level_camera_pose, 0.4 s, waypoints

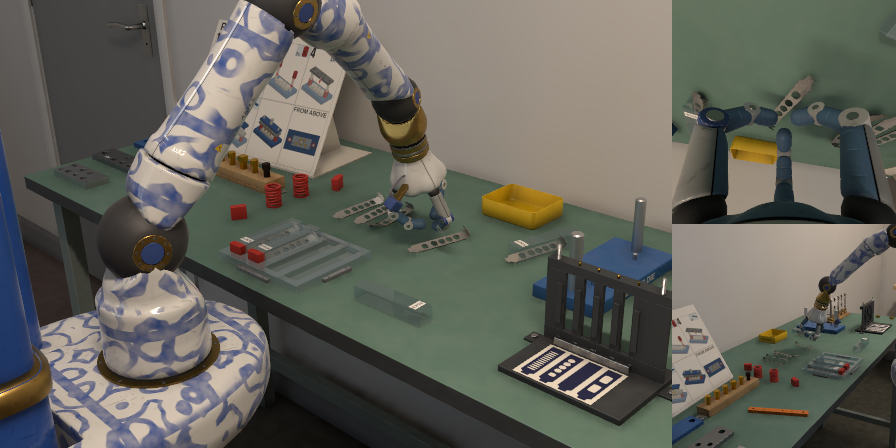R 134 617 1412, 24 94 23, -49 -9 86, 17, tips 0 -17 133, 15 8 133, -14 8 132. Base. Camera 663, -2 40 92, 100 4 0
R533654603524594523451491586017t500500500i500500500m500500500 B500500500

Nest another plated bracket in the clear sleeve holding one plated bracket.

R532665608497600508453492588017i499500499
